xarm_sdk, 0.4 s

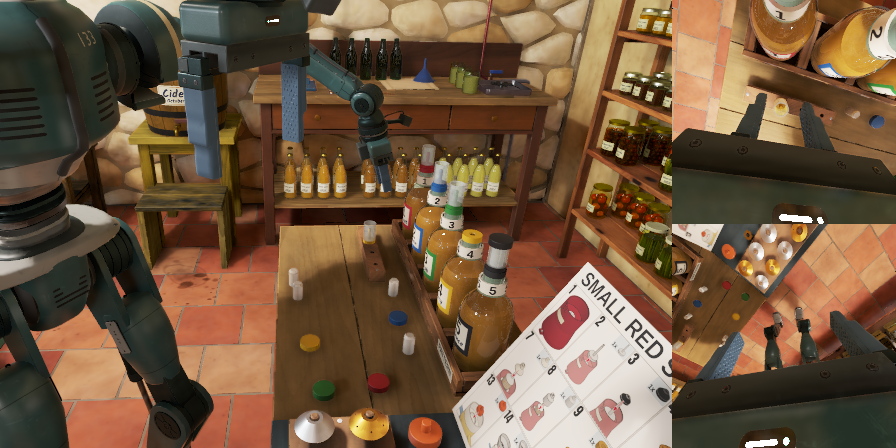R 526 -69 508, 0 0 -100, 0 -100 0, 110. L 340 641 188, 20 17 -96, 64 -77 -1, 43. Base. Camera 813 -418 655, -44 77 -45, 86 51 3
right.set_servo_cartesian([526.1, -69.2, 508.1, -180.0, 0.0, 0.0])
right.set_gripper_position(850)
left.set_servo_cartesian([339.8, 641.1, 188.1, -179.6, -15.2, 39.7])
left.set_gripper_position(334)
base.move(0.0, 0.0, 0.0)

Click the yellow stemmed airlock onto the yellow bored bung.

right.set_servo_cartesian([526.2, -69.1, 507.8, -180.0, 0.0, 0.0])
left.set_servo_cartesian([319.9, 617.6, 120.4, -179.5, -15.3, 36.5])
base.move(0.0, 0.1, 0.0)
